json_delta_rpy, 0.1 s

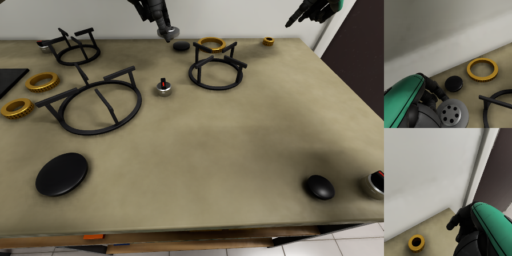R 808 -332 101, 40 29 -87, 58 -81 -1, 33, tips 14 13 124, 15 80 125, 6 43 74, -10 40 66, -22 39 59. L 713 48 108, 0 -34 -94, -100 -1 0, 35, tips 15 -11 124, 14 -77 125, 6 -45 63, -10 -42 56, -22 -41 51. Base. Camera 240 -2 285, 64 -2 -77, -2 -100 1

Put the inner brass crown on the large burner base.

{"right": {"position": {"x": 5.8, "y": 2.2, "z": 0.2}, "rotation": {"roll": 0.8, "pitch": -1.2, "yaw": -1.4}}, "left": {"grip": 0.21}}
